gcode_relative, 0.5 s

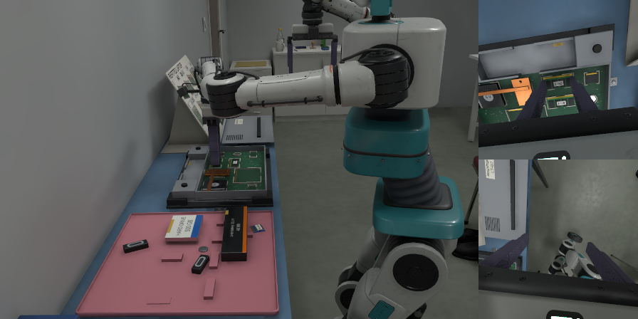R 299 -379 219, 0 0 -100, -96 -29 0, 128. L 508 -1 45, 0 0 -100, 29 -96 0, 51. Base. Camera 19 1152 503, 32 -88 -35, -94 -32 -4

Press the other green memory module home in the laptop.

T2 G91 G1 X0.1 Y0.1 Z-7.6 A0.0 B0.0 C0.0 S45.8
